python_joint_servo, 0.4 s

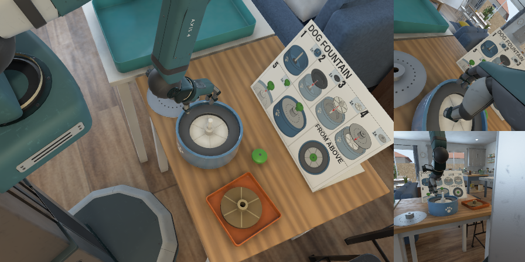R joints 10 73 123 -53 -1, 445 -52 131, 0 -1 -100, 99 -16 0, 60, tips 15 9 124, 22 84 125, 4 85 125. Torso joints 942. Base. Camera 55 -404 921, 36 32 -88, 71 -70 3
arm.servo_j([0.171, 1.270, 2.149, -0.926, -0.009])
arm.gripper.move(0.060)
arm.move_thumb(0.015, 0.009, 0.124)
arm.move_index(0.022, 0.084, 0.125)
arm.move_middle(0.004, 0.085, 0.125)
torso.move(0.942)
base.move(0.000, 0.000, 0.000)

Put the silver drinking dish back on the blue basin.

arm.servo_j([-0.087, 1.339, 2.035, -0.877, -0.004])
arm.move_index(0.021, 0.085, 0.125)
arm.move_middle(0.004, 0.084, 0.125)
